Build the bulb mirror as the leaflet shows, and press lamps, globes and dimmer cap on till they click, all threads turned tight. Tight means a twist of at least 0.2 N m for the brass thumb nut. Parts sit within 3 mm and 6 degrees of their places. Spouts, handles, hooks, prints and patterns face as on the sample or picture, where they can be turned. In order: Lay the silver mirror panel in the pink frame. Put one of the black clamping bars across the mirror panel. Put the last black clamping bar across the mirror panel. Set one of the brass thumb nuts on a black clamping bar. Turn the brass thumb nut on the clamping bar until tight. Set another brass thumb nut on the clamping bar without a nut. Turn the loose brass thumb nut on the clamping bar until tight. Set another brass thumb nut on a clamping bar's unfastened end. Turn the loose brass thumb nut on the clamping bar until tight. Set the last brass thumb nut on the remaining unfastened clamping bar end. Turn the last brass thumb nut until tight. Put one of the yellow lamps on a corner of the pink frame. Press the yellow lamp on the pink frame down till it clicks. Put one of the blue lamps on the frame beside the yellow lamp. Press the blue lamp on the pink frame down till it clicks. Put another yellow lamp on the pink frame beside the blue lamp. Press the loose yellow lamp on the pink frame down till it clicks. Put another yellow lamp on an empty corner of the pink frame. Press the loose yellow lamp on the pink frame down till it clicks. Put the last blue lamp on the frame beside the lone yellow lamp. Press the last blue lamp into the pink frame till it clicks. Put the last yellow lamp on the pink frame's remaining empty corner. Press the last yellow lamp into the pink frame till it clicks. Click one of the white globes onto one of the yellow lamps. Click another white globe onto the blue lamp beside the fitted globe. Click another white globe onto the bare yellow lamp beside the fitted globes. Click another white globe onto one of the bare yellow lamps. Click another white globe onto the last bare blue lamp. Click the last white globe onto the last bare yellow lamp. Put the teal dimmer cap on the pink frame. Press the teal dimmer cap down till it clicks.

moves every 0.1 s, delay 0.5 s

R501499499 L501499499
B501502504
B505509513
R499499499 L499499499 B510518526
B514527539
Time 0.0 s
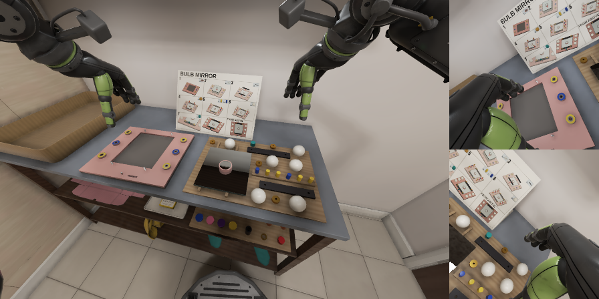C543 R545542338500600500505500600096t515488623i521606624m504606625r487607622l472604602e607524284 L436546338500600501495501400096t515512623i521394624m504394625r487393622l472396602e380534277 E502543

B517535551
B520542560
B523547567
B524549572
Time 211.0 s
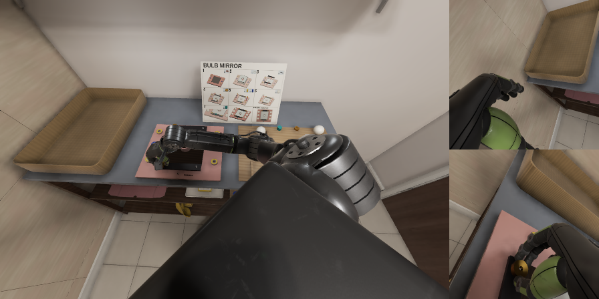C555 R433643332498600500403498522018t511531624i525563625m506563625r491540560l479539554e533607327 L378542261500600500569500428096t515512623i521394624m504394625r487393622l472396602e383530178 E456555

R501499501500507500500
R502499501500503500500
Rt512529488r500501499
Ri497483494m499490495
R500499497500502500500
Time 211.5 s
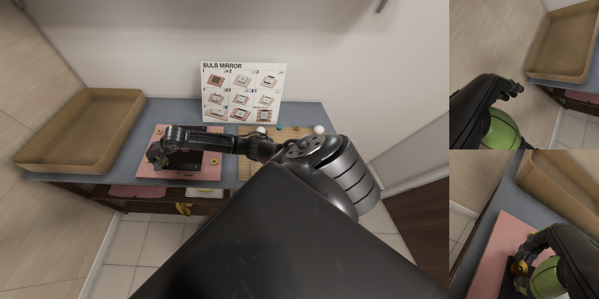C555 R433643332498600501403498525018t511531624i525563625m507563625r491540558l479541552e532608327 L378542261500600500569500428096t515512623i521394624m504394625r487393622l472396602e383530178 E456555

R500498497500508500500
R500498497500513500500
R500499498500510500500
Rt512527489i496482494m500491496r500501499
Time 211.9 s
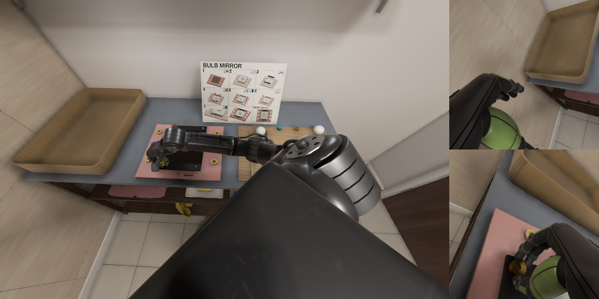C555 R433643332498600501405498531016t513531624i525565625m506560624r490541557l478541551e532608326 L378542261500600500569500428096t515512623i521394624m504394625r487393622l472396602e383530178 E456555

hold
R500498497499501501500
hold
hold
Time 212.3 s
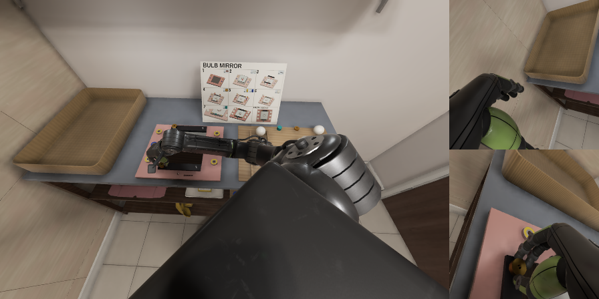C555 R433643332499600501409498541016t512532624i525564625m505560624r490542556l478542551e531610324 L378542261500600500569500428096t515512623i521394624m504394625r487393622l472396602e383530178 E456555

R500499497500507500500t513527489i496481493
R500499497500514500500
R500498497500511500500
Rt515527488i495480492m500493497
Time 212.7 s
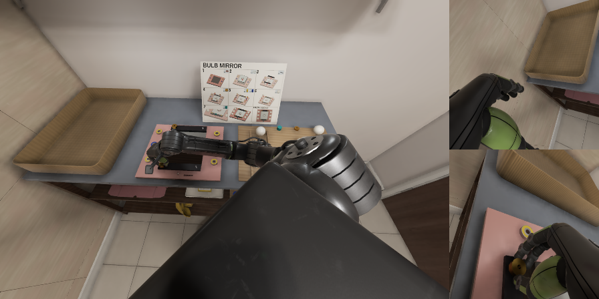C555 R433643332498600501410498544015t512532624i525564626m505560624r490543556l478542551e531611323 L378542261500600500569500428096t515512623i521394624m504394625r487393622l472396602e383530178 E456555

hold
hold
R500499496500505500500
R498498494499509501500m500498499
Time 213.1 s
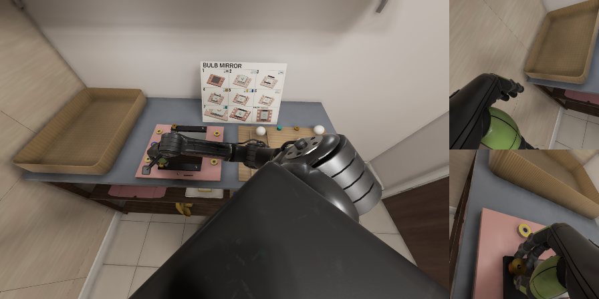C555 R434643332498600501415498553015t512532623i526564626m505559624r490543556l478542551e529612321 L378542261500600500569500428096t515512623i521394624m504394625r487393622l472396602e383530178 E456555

R498498494499507501500
hold
hold
hold
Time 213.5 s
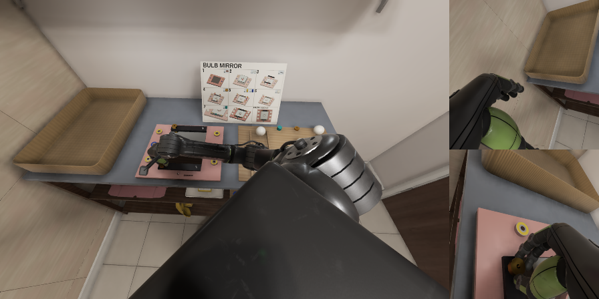C555 R434643333499600502417498556013t513533623i524565626m505556623r490543556l478542551e529612320 L378542261500600500569500428096t515512623i521394624m504394625r487393622l472396602e383530178 E456555

R497495495t513519493i497484494m500502501
R497491494t511513496i498488496m501505502
R497488495t509509498i498490497m501506503
R498487496t505506498i499492498m500503501
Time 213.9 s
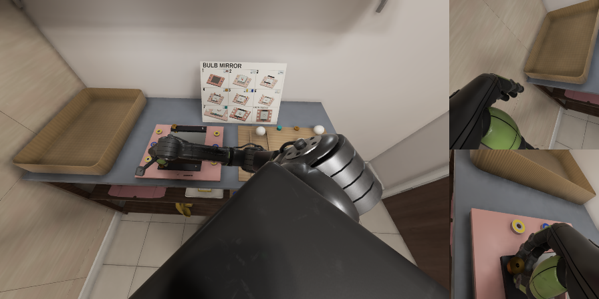C555 R434643333499600502423498563012t513534623i524566626m506556622r490543556l478542551e528614318 L378542261500600500569500428096t515512623i521394624m504394625r487393622l472396602e383530178 E456555

R500493497t498498500i500501500m500499499r500500501
Rt494486502i501514502m500504499r500498503l500499503
Rt495482503i501514502m500510501r500498506
Ri501509501m500511501r500499504l501497504
Rm500507501r500500502l501499504
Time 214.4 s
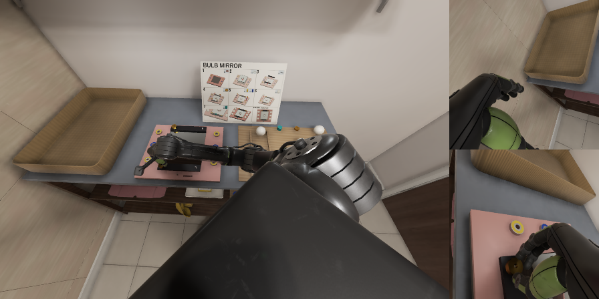C555 R434640332498600501423498563010t518536623i523562625m506560624r490543556l478542551e527613319 L378542261500600500569500428096t515512623i521394624m504394625r487393622l472396602e383530178 E456555

Rt500497500r500501504l500499504
hold
Rl500500502
Rr500500502l501500502
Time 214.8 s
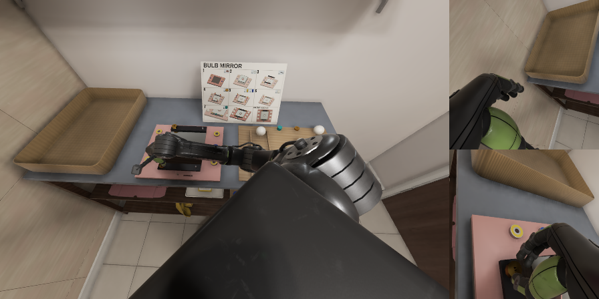C555 R433639332498600501423498563024t515529623i523569625m506565624r490541559l478541553e527613319 L378542261500600500569501428096t515512623i521394624m504394625r487393622l472396602e383530178 E456555

Rr500499501
hold
Rr500499501
hold
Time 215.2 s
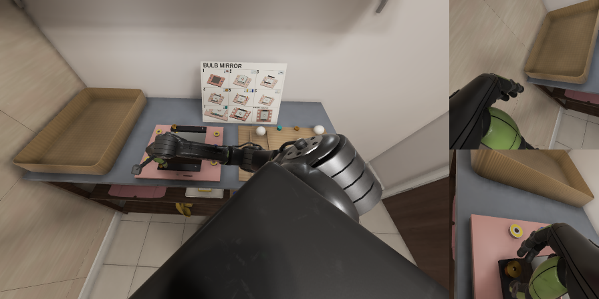C555 R433639332498600501423498563036t514521624i523572626m506572625r490541564l478539558e526613319 L378542261500600500569500428096t515512623i521394624m504394625r487393622l472396602e383530178 E456555

hold
R507495502
R515491505e511495508
R527488510
R538487514t501501500i500499500
R547490517
R552494518
R553496519
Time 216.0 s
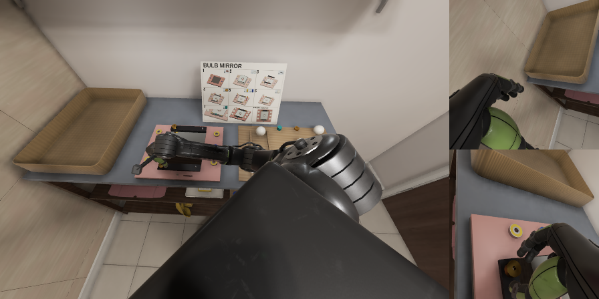C555 R434638332498600501422498563036t514521624i523572626m506572625r490540566l479539560e527613320 L378542261500600500569500428096t515512623i521394624m504394625r487393622l472396602e383530178 E456555

R553496519
R554496519
R553496519
R554495520500500499500
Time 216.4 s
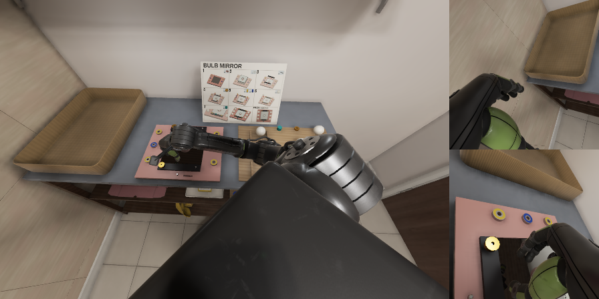C555 R449634337498600501422498563036t515522624i523572626m506572625r490540566l479539560e542610324 L378542261500600500569500428096t515512623i521394624m504394625r487393622l472396602e383530178 E456555

R552495519e551444502
R539496513
R527497509
R521497508
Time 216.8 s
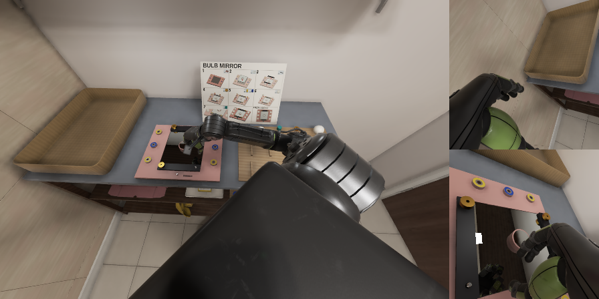C555 R472632345498600501422498563035t515522624i523572626m506572625r490540566l479539560e567601326 L378542261500600500569500428096t515512623i521394624m504394625r487393622l472396602e383531178 E456555

R519497507
R519498506e513492489
R528498508e518519470
R539498511e522523460
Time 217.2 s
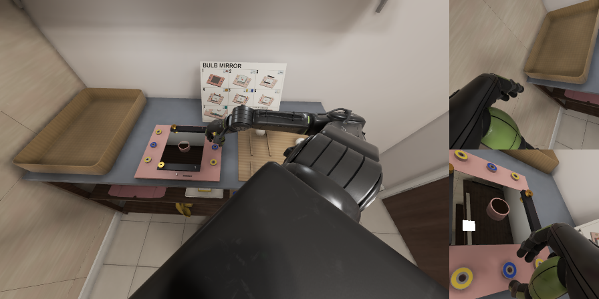C555 R493630353499600501422498563035t515522624i523572626m506572625r490540566l479539560e588579326 L378542261500600500569500428096t515512623i521394624m504394625r487393622l472396602e382530178 E456555

R544498514500500499500e519513464
R548499517
R551501518e513511465
R553502518e508518466
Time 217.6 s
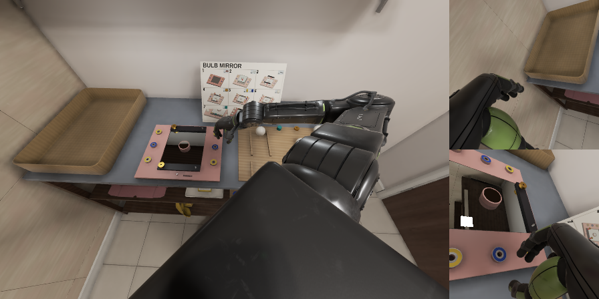C555 R501630356499600501422498562035t515522624i523572626m506572625r490540566l479539560e595568324 L378542261500600500569500428096t515512623i521394624m504394625r487393622l472396602e383530178 E456555

R553503518500500499500e503521471
R553504517e501514479
R552503517
R553504518
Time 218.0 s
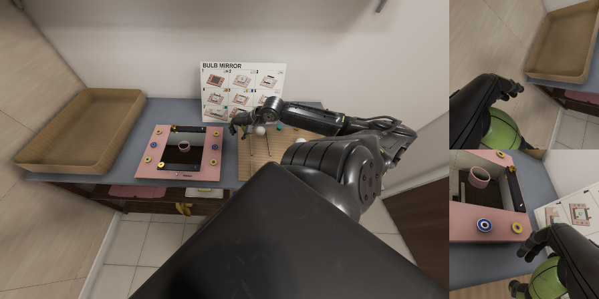C555 R519629362499600500422499562035t515522624i523572626m506572625r490540566l479539560e603575308 L378542261500600500569501428096t515512623i521394624m504394625r487393622l472396602e382530178 E456555

R552504518
R551503517
R552503517500500499500
R551504517
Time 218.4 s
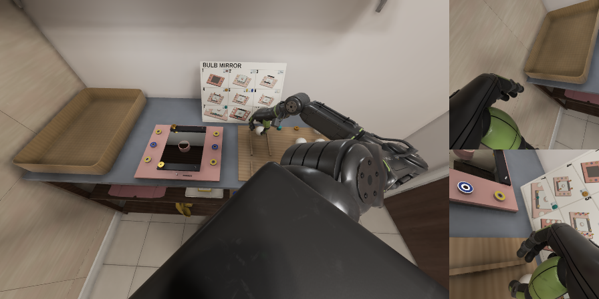C555 R542631370499600500422499562035t515522624i523572626m506572625r490540566l479539560e605582295 L378542261500600500569500428096t515512623i521394624m504394625r487393622l472396602e382530178 E456555

R549505517
R544507515
R538509512
R531511510e495494518
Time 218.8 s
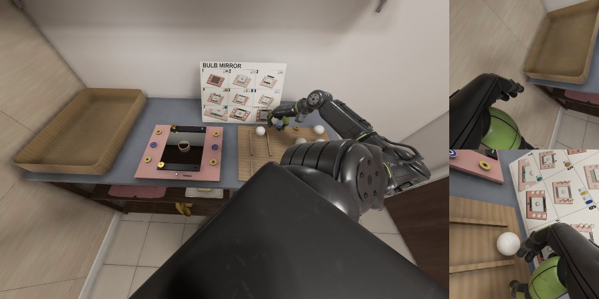C555 R565632378499600500422499562035t515522624i523572626m506572625r490540566l479539560e605582293 L378542261499600500569501428096t515512623i521394624m504394625r487393622l472396602e382530178 E456555

R523511507e495496516
R515507504500500499500
R508503502
R503500500500500499500
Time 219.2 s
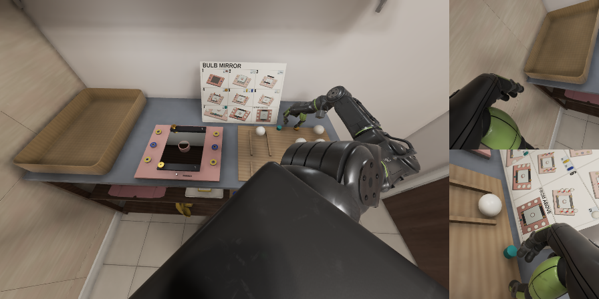C555 R586635386499600500422499562035t515522624i523572626m506572625r490540566l479539560e603582299 L378542261499600500569501428096t515512623i521394624m504394625r487393622l472396602e382530178 E456555

R500499499
hold
hold
hold
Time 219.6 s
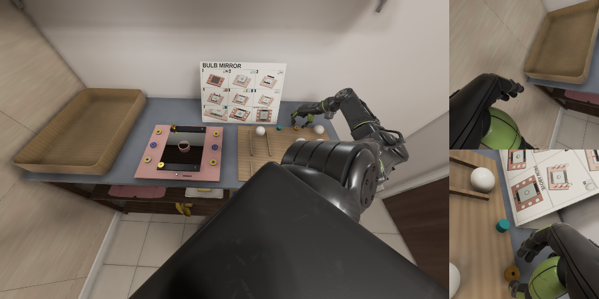C555 R597640390499600500421499562035t515522624i523572626m506572625r490540566l479539560e601581306 L378542261499600500569501428096t515512623i521394624m504394625r487393622l472396602e382530178 E456555

hold
R499498499
hold
hold
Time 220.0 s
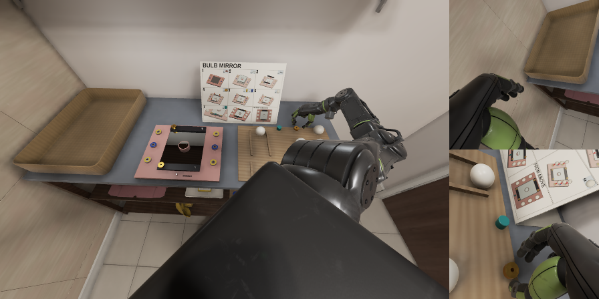C555 R598640390500600500421500562035t515522624i523572626m506572625r490540566l479539560e601581307 L377542261499600500569501428096t515512623i521394624m504394625r487393622l472396602e382531178 E456555

R499500499
R499503499
R498507499
R498510499
R498512499
R499510499
R499505499
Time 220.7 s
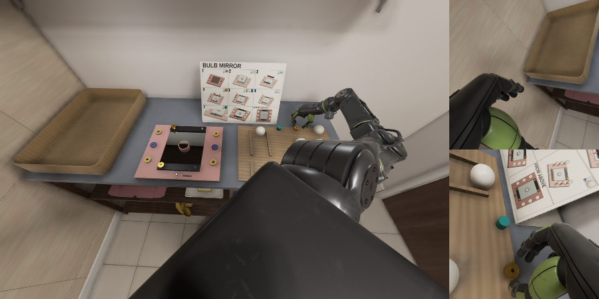C555 R598641390500600500421500562035t515522624i523572626m506572625r490540566l479539560e601581306 L377542261499600500569501428096t515512623i521394624m504394625r487393622l472396602e382530178 E456555

R500501499
hold
hold
Rt500504500i500494500m500495500
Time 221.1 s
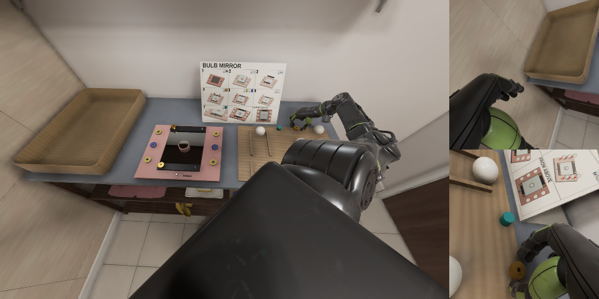C555 R597646390500600500422500562035t515522624i523572626m506572625r490540566l479539560e599583307 L378542261499600500569501428096t515512623i521394624m504394625r487393622l472396602e382530178 E456555

hold
Rt500504500i500494500m500495500
Rt500504500i500494500m500495500
Rt500504500i500494500m500495500
Rt500501500i500494500m500495500
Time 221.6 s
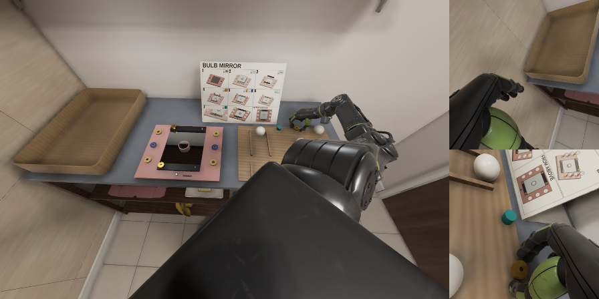C555 R597647390500600500422500562035t515522624i523571626m506572625r490540566l479539560e599584308 L377542261499600500569501428096t515512623i521394624m504394625r487393622l472396602e382530178 E456555

Rt500499500i500499499m500495500
Rt500505499i500497499m500499499l500500499
Rt501512497i499496498m500499498r500500498l500500498
Rt501515496i499494498m500498498r500500497l500500497
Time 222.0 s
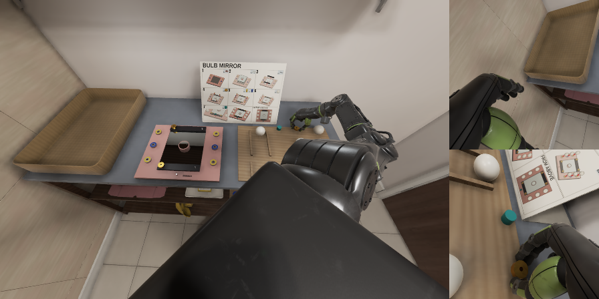C555 R597647390500600500422500562023t515526624i524564626m506565625r490540566l479539560e599584308 L377542261499600500569501428096t515512623i521394624m504394625r487393622l472396602e382530178 E456555

Rt501510498l501500497
Rm500496499r500500497
Rr500500497l501501497
Rt502510498
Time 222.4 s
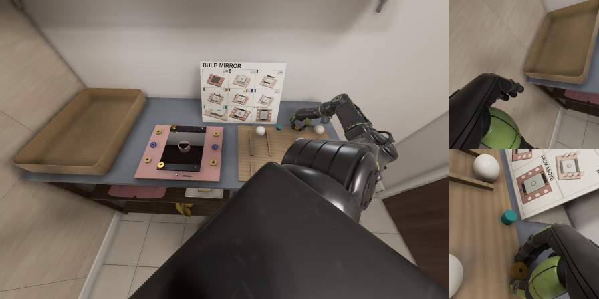C555 R597647390500600500422500562022t515526625i524562626m506562625r490540566l479539560e599584308 L378542261499600500569501428096t515512623i521394624m504394625r487393622l472396602e382530178 E456555

Rr500500497l500500498
R499498499t502511497m500496498r500500497l500500498
R496495499500499500500i499493498l500500498
R492491499500497500500r499501498
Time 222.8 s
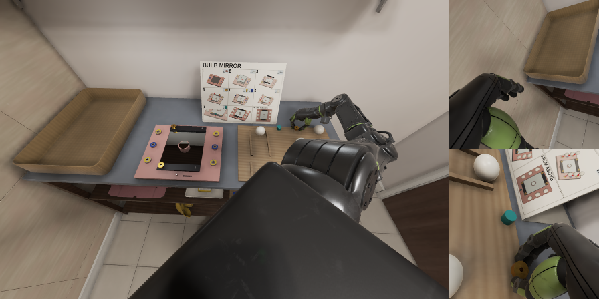C555 R597647390500600500422500562020t515527624i524562625m506563625r491540562l479539556e599584307 L378542261499600500569501428096t515512623i521394624m504394625r487393622l472396602e382530178 E456555

R483485499500494500500t502511497l500501499
R473479499500491500500t502512497r499501499l500501499
R466475499500489500500r500501499l500501499
R462474499500487500500m500495499r500501499l500501499e503489504
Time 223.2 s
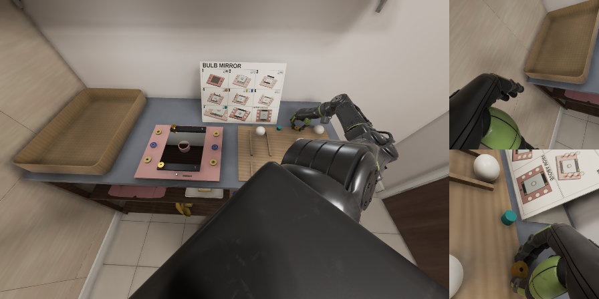C555 R597646390500600500421500562020t515528624i524562625m506563625r491540559l479540553e599584307 L377542261499600500569501428096t515512623i521394624m504394625r487393622l472396602e382530178 E456555

R458477499500486501500r500501499
R455481499500487501500t502513497i498492498r500501499
R451485499500486501500m499495498r500501499
R448489499500485500500r500501499
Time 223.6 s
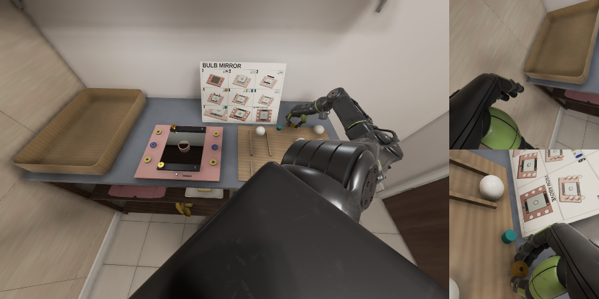C555 R588640390500600500415500553020t515528624i524562625m506563625r490541557l479541552e600582307 L377542261499600500569501428096t515512623i521394624m504394625r487393622l472396602e382530178 E456555

R447491499501485500500e492489520
R447492499501485501500
R446492498500485501500
R446492498500485501500
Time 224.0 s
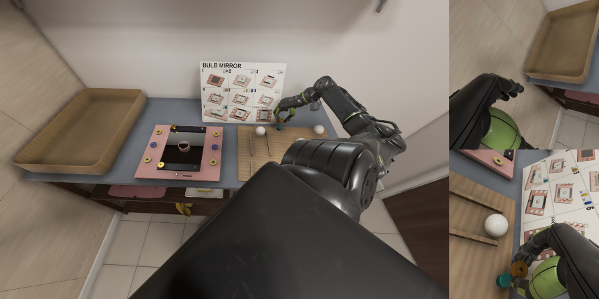C555 R569631390500600500406500535020t515528624i524562626m507563625r490542556l478542551e600579310 L378542261499600500569501428096t515512623i521394624m504394625r487393622l472396602e382530178 E456555

R453495498500487501500
R458498499501489501500
R458500498500489501500e472523515
R452502497500487501500e462532517
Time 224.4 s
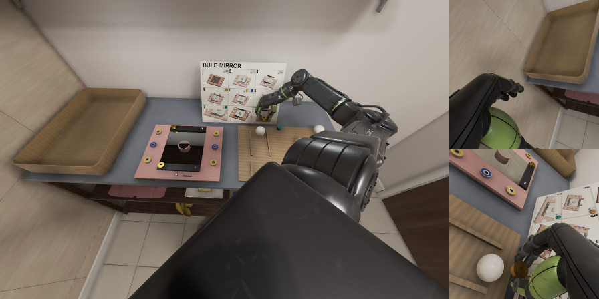C555 R546628389500600500401500512020t515528624i524562626m506563625r490543556l478542551e596574318 L378542261499600500569501428096t515512623i521394624m504394625r487393622l472396602e382530178 E456555

R447503497500485500500
R446502498501485500500
R445501498501485501500
R446501497501485501500
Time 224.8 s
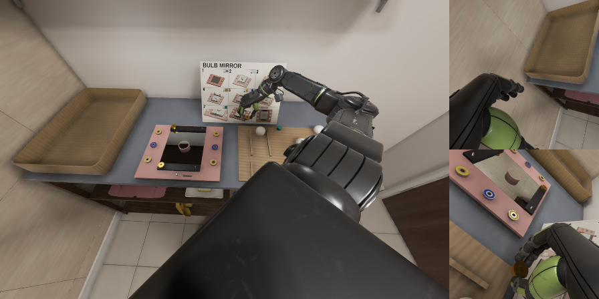C555 R527627389500600500400500493020t515528624i524562626m506563625r490543556l478542551e589571329 L378542261499600500569500428096t515512623i521394624m504394625r487393622l472396602e382530178 E456555

R446502497501485500500
R449503497500486500500
R452503497500487500500
R462505498501490500500
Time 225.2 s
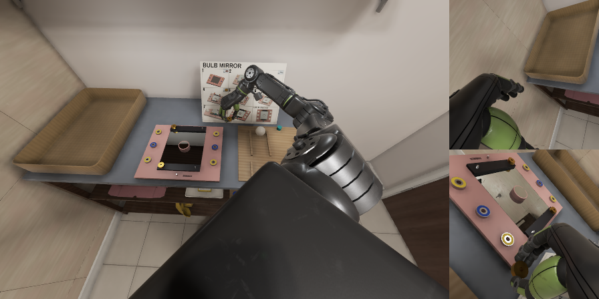C555 R504629388500600500404500471020t515528624i524562626m506563625r490543556l478542551e570583337 L378542261499600500569500428096t515512623i521394624m504394625r487393622l472396602e382530178 E456555

R472505498501493500500
R485504498500496500500
R494502499
hold
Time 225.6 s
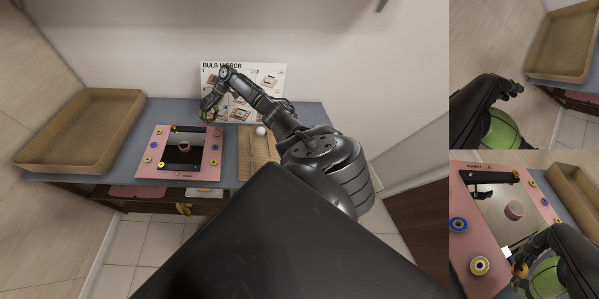C555 R481631388500600499413500451020t515528624i524562626m506563625r490543556l478542551e547586343 L378542261500600500569500428096t515512623i521394624m504394625r487393622l472396602e383530178 E456555

R500499499501500501500
hold
hold
hold
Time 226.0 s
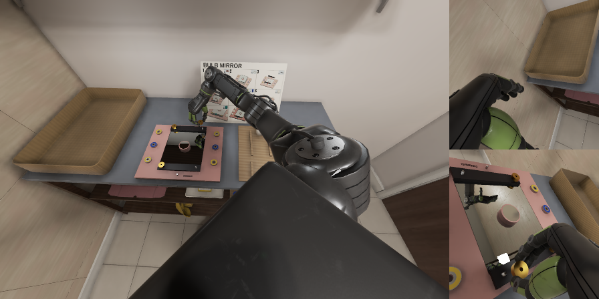C555 R471634388501600499418500443020t515528624i524562626m506563625r490543556l478542551e531584344 L378542261500600500569500428096t515512623i521394624m504394625r487393622l472396602e383530178 E456555

hold
R502498499
hold
R502499499
Rt500513497
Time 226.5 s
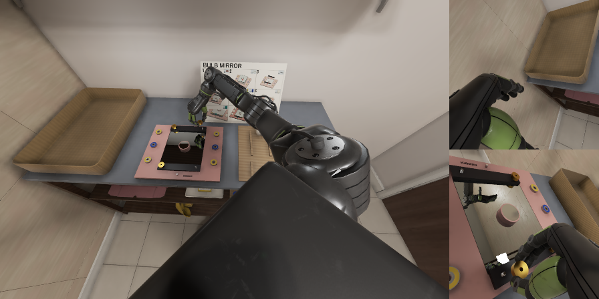C555 R470634388500600500418500443020t515528624i524562626m506563625r490543556l478542551e531584344 L378542261500600500569500428096t515512623i521394624m504394625r487393622l472396602e383530178 E456555

hold
hold
R502501498
R503505497
R504509497
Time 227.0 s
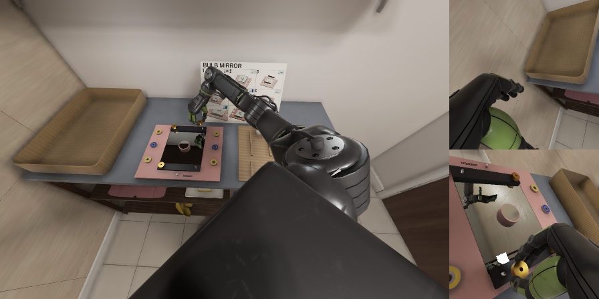C555 R471634388500600500418500443020t515528624i524562626m506563625r490543556l478542551e531584344 L378542261500600500569500428096t515512623i521394624m504394625r487393622l472396602e383530178 E456555

R505512496
R504511497t503513497
R502508499
R500505499
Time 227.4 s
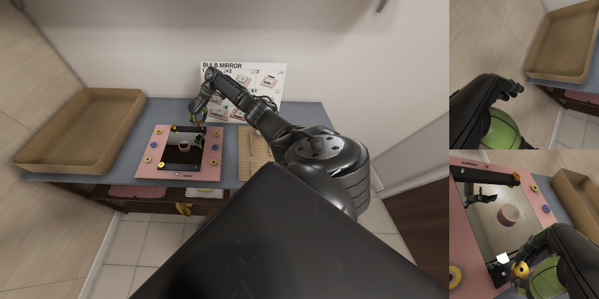C555 R471634388500600500418500443019t514528624i523562626m506563625r490543556l478542551e532584344 L378542261500600500569500428096t515512623i521394624m504394625r487393622l472396602e383530178 E456555

R500503498
hold
hold
R501499499
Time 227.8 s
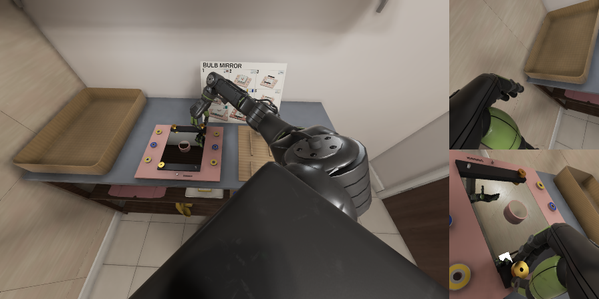C555 R473639387500600500418500443019t514528624i523562626m506563625r490543556l478542551e533586343 L378542261500600500569500428096t515512623i521394624m504394625r487393622l472396602e383530178 E456555

hold
R501499499500501500500
R501499499500508499500
R501499500499517500500
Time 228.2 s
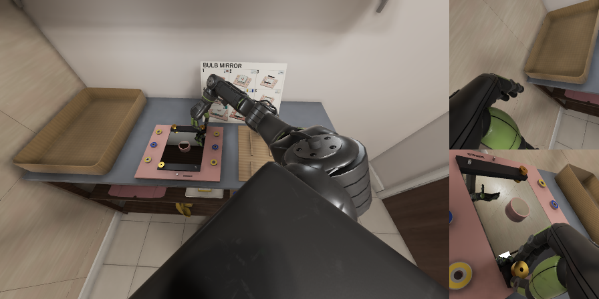C555 R472641387500600500418500443020t515528624i524562626m506563625r490543556l478542551e532587343 L378542261500600500569500428096t515512623i521394624m504394625r487393622l472396602e383530178 E456555

R501500500500532500500
R502500500500543500500t502510497i499494498m500496498
R502499500500540501500t500503499i500498499m500499499
R501499500500530501500t500498500i500501500m500501500
R501499500500517501500t501496500i500503500m500502500e513501496
Rt501495500i499505500m500504500
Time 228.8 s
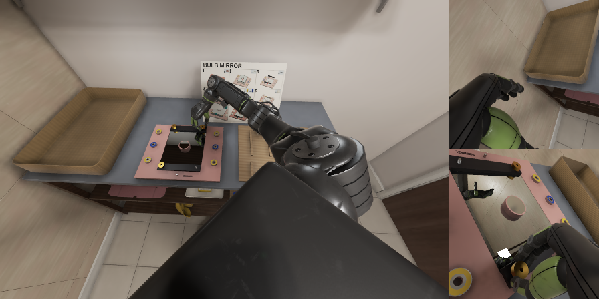C555 R473641387500600500411500454019t515528624i524562626m506563625r490543556l478542551e536589342 L378542261500600500569500428096t515512623i521394624m504394625r487393622l472396602e383530178 E456555

Rt501493500i499511499m500509500r500500503l500500503
Rt500496500m500507500r500499504l500499503
Ri500505500r500498507l501498506
R500499504t500502500i501499500m500499500r500499504l500499504
